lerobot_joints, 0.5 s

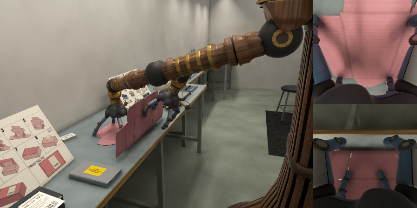R joints 26 75 -104 118 40 -87 49, 628 27 908, 49 2 -87, 58 74 35, 147, tips 0 -83 179, 83 0 179, 0 84 179, -86 -1 179. L joints 7 73 -93 36 82 -75 79, 874 85 800, 0 1 -100, -67 -75 0, 195, tips 0 137 159, 139 -1 161, 1 -139 161, -138 0 162. Torso joints 352. Base. Camera 98 1080 1362, 44 -85 -31, -89 -45 -4
{"right_j1.pos": 25.9, "right_j2.pos": 74.8, "right_j3.pos": -103.9, "right_j4.pos": 118.2, "right_j5.pos": 40.4, "right_j6.pos": -87.1, "right_j7.pos": 49.0, "right_grip.pos": 75, "right_thumb_x.pos": 0.0, "right_thumb_y.pos": -83.1, "right_thumb_z.pos": 178.9, "right_index_x.pos": 83.2, "right_index_y.pos": 0.0, "right_index_z.pos": 179.1, "right_middle_x.pos": 0.2, "right_middle_y.pos": 83.7, "right_middle_z.pos": 179.0, "right_ring_x.pos": -85.8, "right_ring_y.pos": -0.8, "right_ring_z.pos": 179.0, "left_j1.pos": 6.8, "left_j2.pos": 73.2, "left_j3.pos": -92.9, "left_j4.pos": 35.9, "left_j5.pos": 81.9, "left_j6.pos": -74.9, "left_j7.pos": 78.9, "left_grip.pos": 100, "left_thumb_x.pos": 0.0, "left_thumb_y.pos": 137.2, "left_thumb_z.pos": 158.7, "left_index_x.pos": 139.1, "left_index_y.pos": -0.5, "left_index_z.pos": 160.9, "left_middle_x.pos": 0.5, "left_middle_y.pos": -138.9, "left_middle_z.pos": 161.1, "left_ring_x.pos": -137.9, "left_ring_y.pos": -0.3, "left_ring_z.pos": 161.6, "t1.pos": 352.0, "forward.pos": 0.0, "left.pos": 0.0, "turn_left.pos": 0.0}

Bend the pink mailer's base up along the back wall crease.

{"right_j1.pos": 25.9, "right_j2.pos": 75.1, "right_j3.pos": -101.8, "right_j4.pos": 111.0, "right_j5.pos": 46.3, "right_j6.pos": -82.6, "right_j7.pos": 42.0, "right_grip.pos": 69, "right_thumb_x.pos": 0.0, "right_thumb_y.pos": -77.1, "right_thumb_z.pos": 178.8, "right_index_x.pos": 76.0, "right_index_y.pos": 0.0, "right_index_z.pos": 179.1, "right_middle_x.pos": -0.5, "right_middle_y.pos": 74.7, "right_middle_z.pos": 179.0, "right_ring_x.pos": -75.8, "right_ring_y.pos": 0.2, "right_ring_z.pos": 179.0, "left_j1.pos": 6.2, "left_j2.pos": 72.3, "left_j3.pos": -92.8, "left_j4.pos": 34.3, "left_j5.pos": 82.1, "left_j6.pos": -73.8, "left_j7.pos": 77.9, "left_grip.pos": 100, "left_thumb_x.pos": 0.0, "left_thumb_y.pos": 135.4, "left_thumb_z.pos": 159.7, "left_index_x.pos": 135.3, "left_index_y.pos": -2.2, "left_index_z.pos": 162.9, "left_middle_x.pos": 1.3, "left_middle_y.pos": -137.2, "left_middle_z.pos": 162.5, "left_ring_x.pos": -132.7, "left_ring_y.pos": 0.9, "left_ring_z.pos": 164.2, "t1.pos": 352.4, "forward.pos": 0.3, "left.pos": 0.0, "turn_left.pos": 0.0}
